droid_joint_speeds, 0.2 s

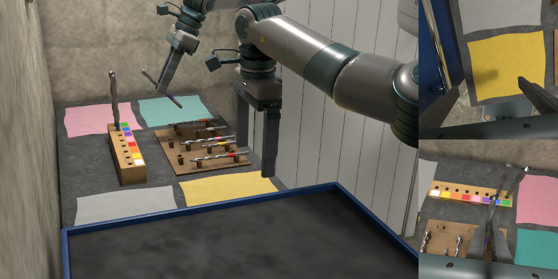R joints 64 33 -71 95 51 -77 45, 735 -147 967, 42 11 -90, 25 -97 0, 12. L joints 54 47 -60 115 69 -101 74, 531 263 954, 0 0 -100, 25 -97 0, 128. Torso joints 816. Camera 656 1120 1378, -4 -91 -41, -100 4 -1

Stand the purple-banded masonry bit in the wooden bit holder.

[-0.15, 0.10, -0.03, 0.23, -0.62, 0.44, 0.26, 1.00, 0.00, 0.00, 0.00, 0.00, 0.00, 0.00, 0.00, 0.00, 0.000]
